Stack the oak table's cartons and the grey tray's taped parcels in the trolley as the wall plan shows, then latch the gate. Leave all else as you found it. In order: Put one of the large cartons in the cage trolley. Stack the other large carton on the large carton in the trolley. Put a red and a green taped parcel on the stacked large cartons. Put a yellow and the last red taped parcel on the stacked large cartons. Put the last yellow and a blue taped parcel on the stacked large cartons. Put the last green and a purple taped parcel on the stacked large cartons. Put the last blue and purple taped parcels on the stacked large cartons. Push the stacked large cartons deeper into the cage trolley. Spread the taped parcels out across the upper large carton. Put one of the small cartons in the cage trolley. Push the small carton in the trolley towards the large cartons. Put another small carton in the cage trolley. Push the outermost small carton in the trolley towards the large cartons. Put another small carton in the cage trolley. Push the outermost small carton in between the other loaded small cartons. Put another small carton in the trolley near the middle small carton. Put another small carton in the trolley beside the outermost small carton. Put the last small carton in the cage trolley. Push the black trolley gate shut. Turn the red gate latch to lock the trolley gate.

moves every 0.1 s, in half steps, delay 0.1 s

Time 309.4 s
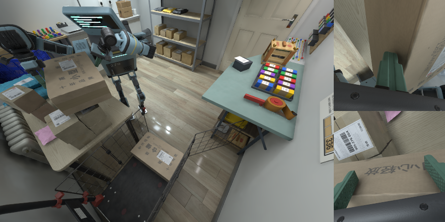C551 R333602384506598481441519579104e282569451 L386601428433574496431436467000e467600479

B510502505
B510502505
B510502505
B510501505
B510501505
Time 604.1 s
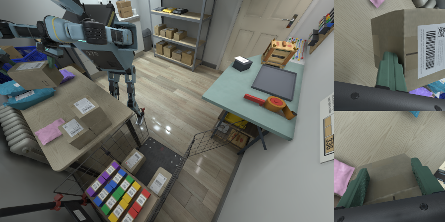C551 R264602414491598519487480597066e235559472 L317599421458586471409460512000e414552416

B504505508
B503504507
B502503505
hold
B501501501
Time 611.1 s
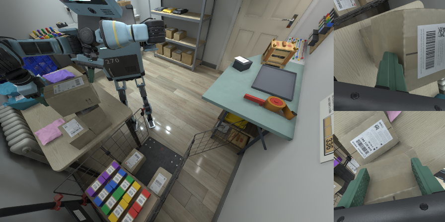C551 R352602353484598514449480584066e302559394 L397599381473586457412460475000e488552414

B506508512
B506508512
B506507512
B505507512
B505507510
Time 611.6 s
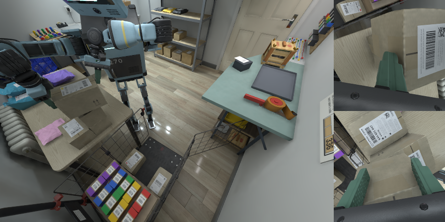C551 R363602348484598513445480581066e312559387 L408599379475586456413460471000e497552416

B505506508
B504504507
B502503506
B501502504
hold
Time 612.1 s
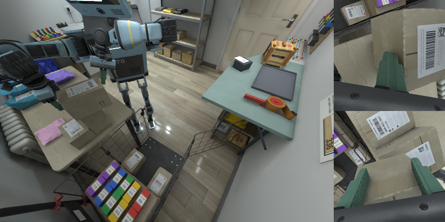C551 R371602345483598513443480579066e318559383 L415599377477586455414460468000e502552418

B501501501
B502502502
B502503504
B503504507
B504505508
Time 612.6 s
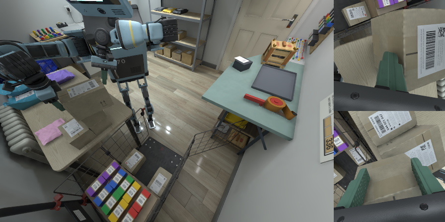C551 R374602345483598513442480579066e321560381 L417599377477586455414460467000e505552418

B505506509
B505507511
B506508512
B506508512
B506508512
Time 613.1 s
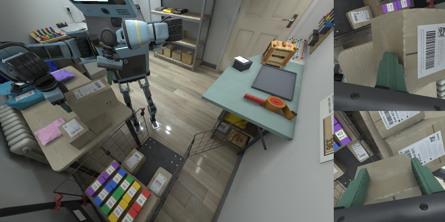C551 R383602342483598512439480577066e328560377 L425599376479586454416460464000e511552420

B506508512
B506507512
B505507511
B505506510
B504506509
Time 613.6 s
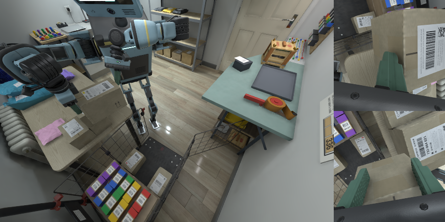C551 R395602339482598511435480574066e339559371 L435599375481586453417460460000e519552423

B503505507
B503503505
B502502503
hold
B500501501
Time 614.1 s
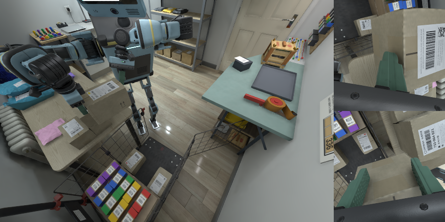C551 R401602338482598511434480572066e344559368 L440599374482586452418460458000e523552425

B501501503
B503503505
B504504507
B504505508
B505506509
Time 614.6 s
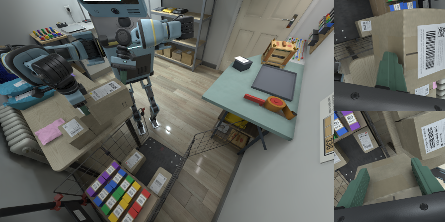C551 R405602337482598510432480571066e349560366 L444599374483586452419460457000e526552426

B505507511
B505508512
B506508512
B507508512
B506508512
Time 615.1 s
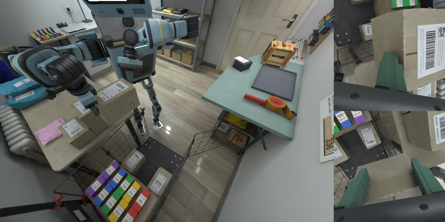C551 R415602335481598510430480568066e357560363 L453599374485586451421460454000e532552429

B505508512
B505507511
B505506510
B504505508
B504504507
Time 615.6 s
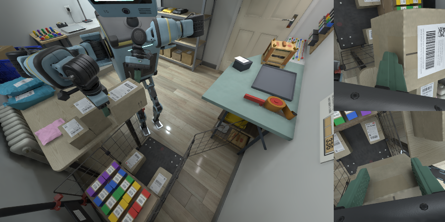C551 R427602334481598509427480565066e367559359 L462599374487586451423460451000e539552432

B503503505
B501502503
B500501502
B501502503
B503504506
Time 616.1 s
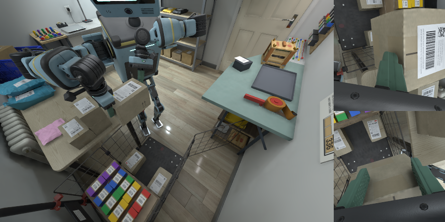C551 R431602333481598508426480564066e371559357 L466599374488586451424460449000e542552434

B505506509
B507509513
B508511516
B509512518
B509512519
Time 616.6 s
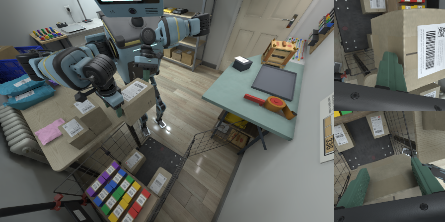C551 R442602333481598508423480561066e381560354 L475599375490586450426460446000e549552438

B509512519
B509512518
B508511516
B507509514
B506507511
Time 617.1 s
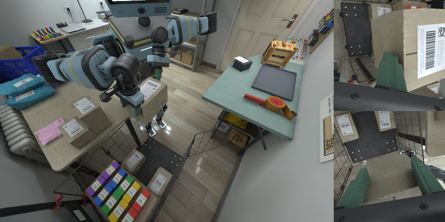C551 R462602333480598506419480555066e400559349 L492599377493586450430460441000e561552446

B504504507
B501502503
hold
hold
hold
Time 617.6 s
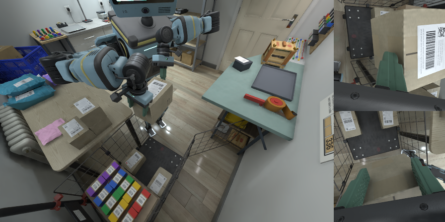C551 R466602333480598506418480553066e404559348 L495599378494586449431460440000e563552447

hold
hold
hold
R505508509 L493506495
R505524511 L492522493
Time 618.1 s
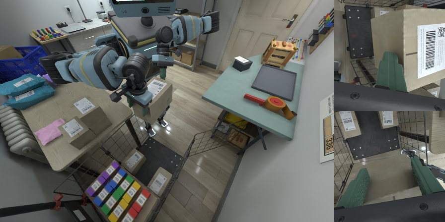C551 R466602333480598506418480553066e403559348 L495599378494586449431460440000e563552447

R505548509 L493546490
R505570509 L493564490
R505584509500502500500 L493576490495504503500
R505590511e502528495 L493582490
R505592511 L494586492
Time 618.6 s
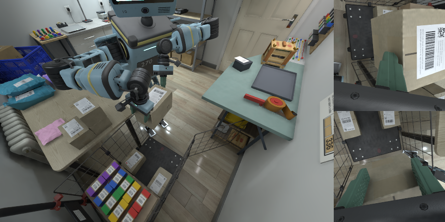C551 R466617333480598506418480554066e402566347 L495615377495586450431460440000e564559444

R505590511 L493584490
R505586511 L493580490495504503500
R506578512 L493570490
R506558512 L491550491
R506536512500500500500 L491530491
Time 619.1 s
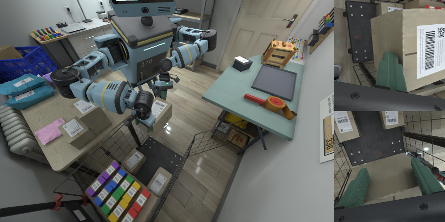C551 R466641333480598506419480555066e403575346 L496639377494586450431460440000e564573441

R506516512 L493510490
Re506494499
Le496494497
hold
hold
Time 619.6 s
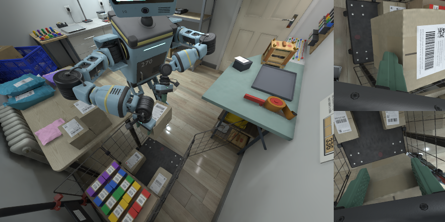C551 R466646333480598506419480555066e404576346 L496644377494586450431460440000e564576441

hold
L492490488
R507496510
R509496509499500498500e502504499 L492488488e501504497
Re501510497 Le503508496
R508496512e500514496 Le504512495
Re500516496 Le505514497
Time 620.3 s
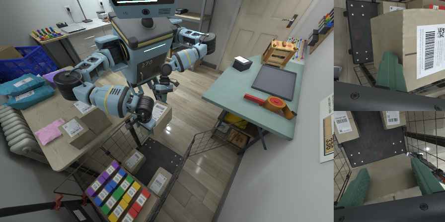C551 R466647333480598506419480555066e403577345 L496644377494586450431460440000e564577440

Re500520496 Le505518497
Re500522496 Le505516497
Re500524496 Le504520495
Re500524496 Le507518496
Re501528497 Le505522497
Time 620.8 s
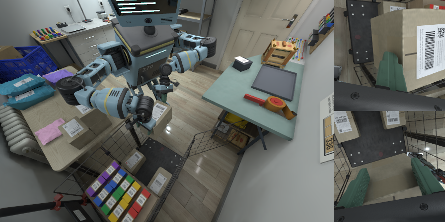C551 R466646333480598506419480555066e402584345 L496644377494586450431460440000e565581440

Re503526496 Le504522495
Re504522498 Le502518499
Re505526497 Le504522498
Re505528497 L493490490e504524498
Re505526497 Le502522499
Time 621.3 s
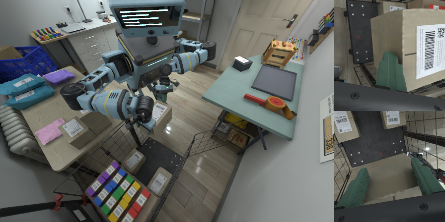C551 R466646333480598506419480555066e401592344 L496644377494586450431460440000e567587439

R507496510e507526496 Le499520498
Re507524496 L492490488e502520499
Re507518496 Le499518498
Re508512498 Le499514498
R507498510 L493492490
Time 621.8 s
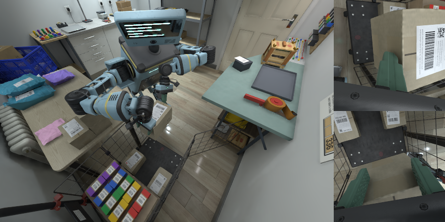C551 R466646333480598506419480555066e401599343 L496644377494586450431460440000e567593439

Re508508498 Le499510498
hold
hold
hold
hold
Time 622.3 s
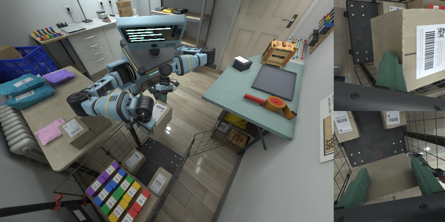C551 R466646333481598506419481555066e401601343 L496643377494586450430460440000e568595439

R510514506 L494510485497504504500
R512532501 L497528481
R517558494 L500550473501502506500
R521580489 L503570467505502506500
R523592488 L506584463506502508500
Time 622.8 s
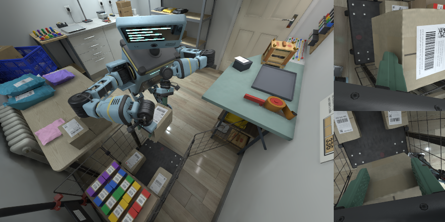C551 R467653331480598506419481555066e402604342 L497651375493588452431462439000e568599438

R524596485 L506588463506502508500
R524600485500498500500e536530491 L505588461506502508500
R525600487 L503588462505504509500
R527600486 L503588462505504509500
R528600488 L503588462506502508500
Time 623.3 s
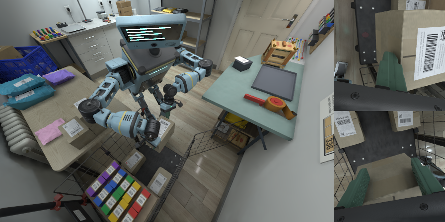C551 R471679324480598506419480555066e409613340 L501676368490592463432466435000e567615435

R524598490 L501588462505502509500
R522600495e539540498 L498588465502502508500
R516600510e536540500 L491588478497502508500
R510598524e524542503 L482588491493502508500
R502598535e516544505 L474586502487502509500
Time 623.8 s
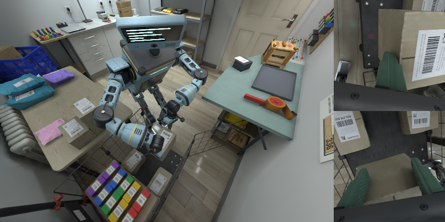C551 R475707318480598506419480556066e418625339 L504704363487595472434470431000e562632433

R496600545e513546507 L468588512484500508500
R495600547e512548510 L466586513483500506500
R495600547e519550511 L468586512483502506500
R496600549 L465586511483502506500
R496598549 L467586510483502506500
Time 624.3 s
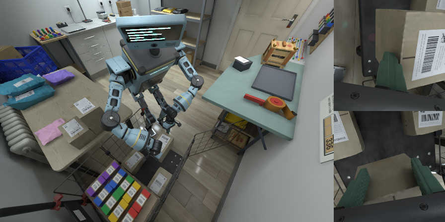C551 R471734324480598506419481556066e420637342 L500731369485593465435464433000e559649437

R495598552 L465586511483502506500
R497596551 L466584508483500506500
R501592546e534554523 L467578506485502506500
R505586540e538550526 L470570499487502505500
R510572533 L475556490
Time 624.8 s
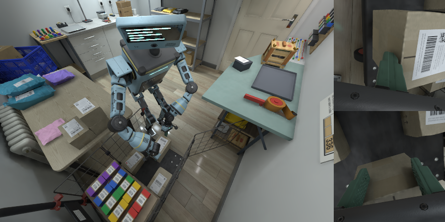C551 R466760332480598506420481556066e425652347 L496758376485589458437458435000e551667444

R513560529 L477544485
R515546526 L480528483491504505500
R517530525 L481514481
R516516523 L481500481
hold
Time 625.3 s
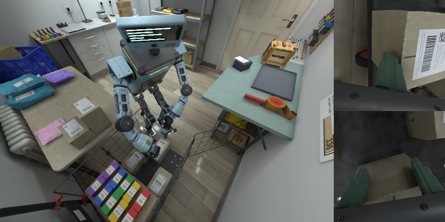C551 R465774333480598506420480556066e431662353 L495772378485589456437457435000e542675447

hold
hold
R518510522 L483492480
R519516519500494500500 L483498480492502506500
R521520519 L484502481492500506500
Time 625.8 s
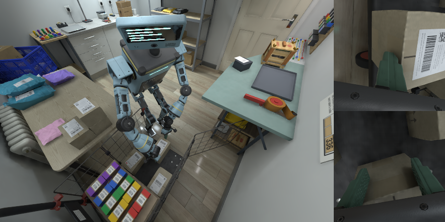C551 R465775333480598506420480556066e431663354 L495773378485589456437457435000e541675448

R520520517502494499500 L486502480
R514516515 L486500482
R513510516 L490498485
R509506513 L491496487
R508506512 L495498489495502503500
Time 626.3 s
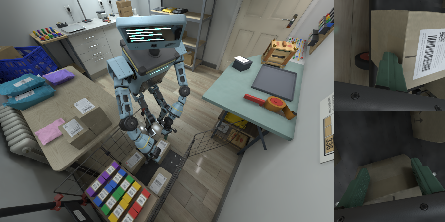C551 R466779332480598505419480555066e434667357 L495776378484588455438456435000e539677448

R504504507 L499500494
R499504503 L504502500
R492502497 L506504504
R490502494 L508506507
hold
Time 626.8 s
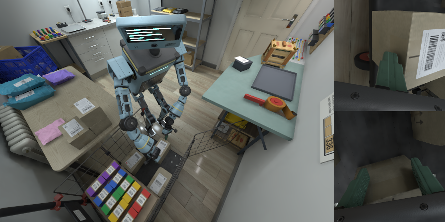C551 R465779332480598506418480554066e434667357 L496777379483587453438454437000e540678450

hold
hold
R499500498
hold
R500498500 L501498502
R500482500 L501482502
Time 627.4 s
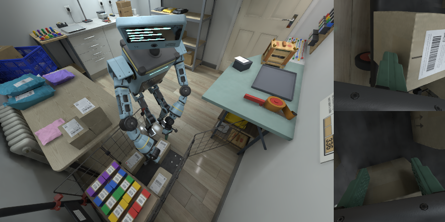C551 R464779331480598506418480554066e434667357 L497777379483587453438454437000e540678451

R498464496 L503464501
R502444495e472450463 L505442504e551472494
R508434503e472444463 L508430512e561466496
R522442525498500501500e485456474 L526434525
R537462551496500502496e504474487 L543446541
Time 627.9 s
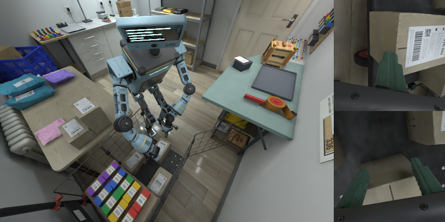C551 R465768331480598505418481554066e428658350 L497765380483587453438454437000e551673450

R553478569496500502500e525490496 L557454554
R560486582496500502500e538500503 L565460561
R563490587496500502500e546506510 L569464564
R563494587496500502500e553512516 L567464565
R561498588e556516521 L566464563
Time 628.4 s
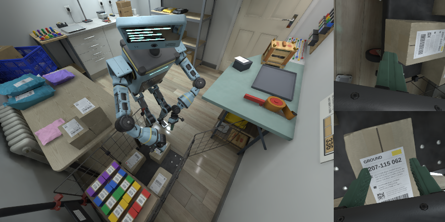C551 R479762350479598501418482554062e435655349 L513752395483587453438454437000e573665462

R562502590498500501497e557520527 L566464563
R561506588e557522532 L565464561
R558510587e557524536 L565464561e549470583
R548520572e550526540 L552470550e537478576
R534534552e540532543 L540478538
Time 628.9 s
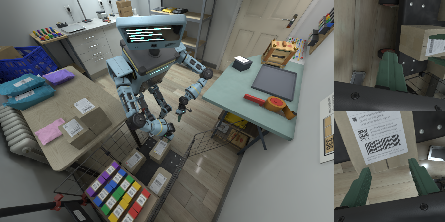C551 R496763374478598499418482555059e451660357 L531742412483587453438454437000e590655482

R515554524e524536542 L523488518
R500564500e511538539
R487548480e498524521 L498498501
R478526466500502500500e487508500 L497490499
R471510452498502501500 L496476497
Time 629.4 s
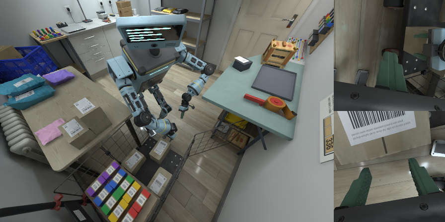C551 R498776378478597500419481555059e456669367 L536738418483587453438454437000e594651489

R464504442497502504500 L493462495
R457500430494502505500 L492454493
R456500431494502505500 L492450493
R453500430495502507500 L489450492
R454500432495500507500e480490483 L489450492
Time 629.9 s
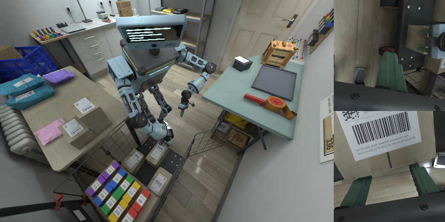C551 R489777364475597498420480557059e450668363 L534728416483587453438454437000e595647488

R453500434494498505500e482488482 L490450494
R451500435494498505500e479490486 L492450493
R449500436496496506500e478494489 L489450492
R453500439496494506500e481496489 L489450492
R454500441494494505500e481496489 L492454493
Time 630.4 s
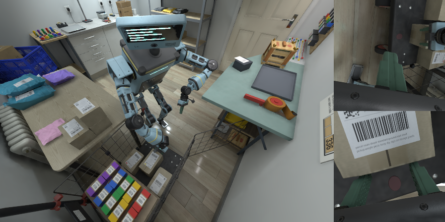C551 R475777345469595494420478556059e443666358 L531712414483587453438453437000e597639485

R459500447496496505500e485498492 L493460495
R470500459497498504500 L495474496
R480502474497498504500 L496490497
R490502489 L499498498
R498500496498500501500
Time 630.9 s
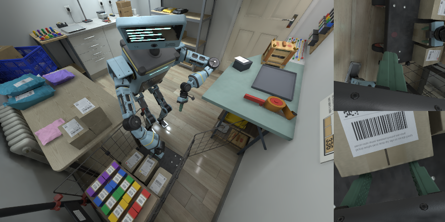C551 R468777335467594491419477554059e440666357 L530705413483587453438453437000e598635483

L500500500
hold
R501498502
R502488504
R505472506
R509448509 L500496500
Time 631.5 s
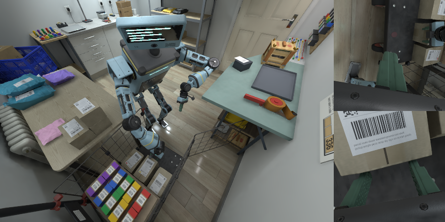C551 R467775335466594490419477554059e439663355 L530705413483587453438453437000e598635483

R512426514502502499500 L502492499
R514410513502506499500e475436459 L504478498502504499500
R512402510502508499500e476432463 L504462498504506500500
R511396508504510498500e472434467 L505446497504508500500
R511392508504512498500e468436473 L506438495504510500500e510440497
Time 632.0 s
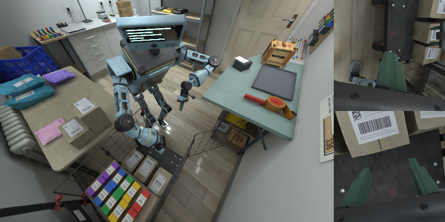C551 R470755338467594491421478557059e433650347 L530700413482587455437454437000e599631483

R512390505504512498500e468438478 L508434494504510500500e508434498
R512392505504512498500e470442482 L508434494504510500500
R512392505504512498500e475446486 L509434495504510500500
R512390505504512498500e478444489 L509436495505510502500
R512390505504512498500 L508434494505510502500
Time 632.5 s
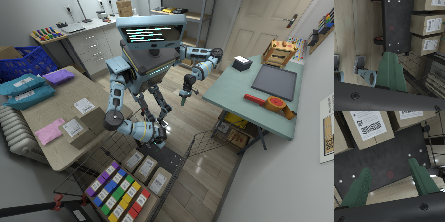C551 R473725340469595497427478565059e424633341 L532682411478589460431457442000e600614483

R512392505504512500500 L506434495504510500500
R512390505504512498500 L506434495504512500500
R512392505504512498500 L508436494504512500500
R514392506504512498500e493450499 L510434493504510500500
R520394508504512498500e500450500 L515436490504510500500
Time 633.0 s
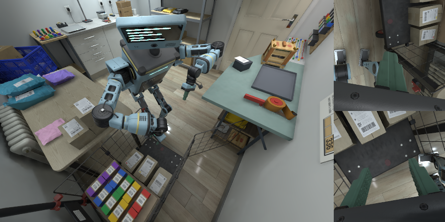C551 R476694341471596503434478572059e418620339 L534664410473590466426459448000e599604485

R531400513504514498500e512456501 L525440483505510502500
R543406518504514498503 L536444473505512502500
R555412524504514498500 L545446466504512500500e493480490
R564414528505514497500 L551450460504512500500
R569416530505514497500 L555450458504512500500
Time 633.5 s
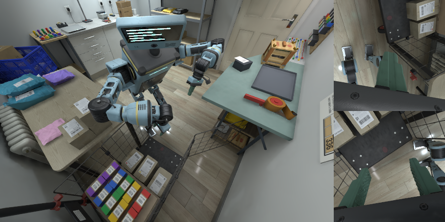C551 R486667346474596510443477579062e423608339 L542647404469591473421460454000e598598485

R568416528503514496500e559446515 L557450457506514499500
R566416529503514496500e557426523 L555448458506514499500
R566414529503516496503e558434526 L555448458504512500500
R566416529505516497500e557452527 L556450460504512500500
R566418529505514497500e556446534 L556452460504512500500
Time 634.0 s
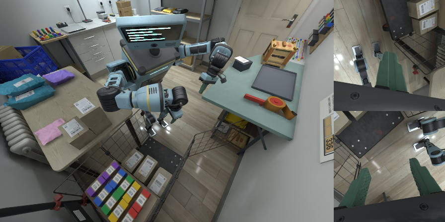C551 R504643354479596516454476585064e439593344 L558632393466592482416462462000e595594476

R566418527503514496500e556446539 L553452459504512500500
R558426526503512496500e552460536 L549454464504510500500
R544444520503510496500e541478526 L537466472504508500500
R529464512501506497500 L524478481
R513484504 L511490490
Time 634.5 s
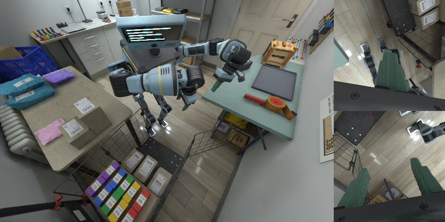C551 R520623361484596522464474589065e453582353 L571620384464593491412463470000e587590462

R504496500500502500500 L504496498499500498500
R500500500
hold
hold
hold
B499499498
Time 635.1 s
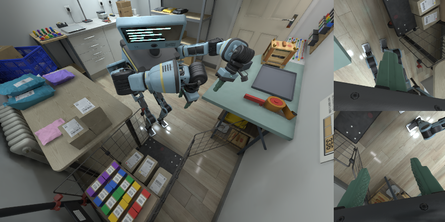C551 R522621362485596522465474590065e455581355 L572619382465593491412463470000e586590461

B498498492
B496497483
B494495473
B492492464
B490491456
